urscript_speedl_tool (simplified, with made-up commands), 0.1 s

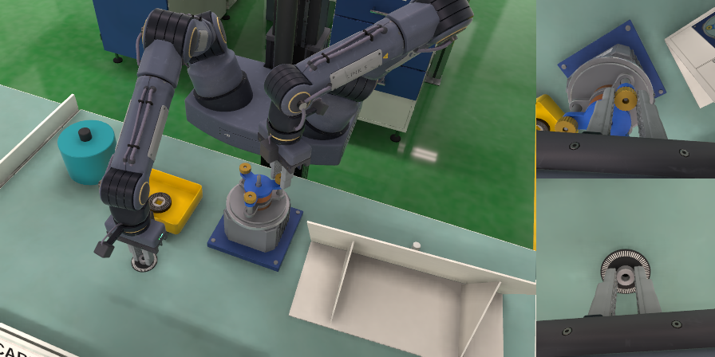R -227 900 573, 0 100 1, -94 0 35, 18. L 59 739 668, 0 100 0, 57 0 -82, 23. Base. Camera 916, 3 74 67, 100 -4 0

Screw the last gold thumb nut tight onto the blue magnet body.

right: speedl(in_tool([0.002, -0.003, 0.001, 0.00, 0.00, 0.00]), a=5)
right: rq_move(255)
left: speedl(in_tool([0.000, 0.000, 0.000, -0.01, 0.00, 0.69]), a=5)
left: rq_move(255)
set_base([0.000, 0.000, 0.00])
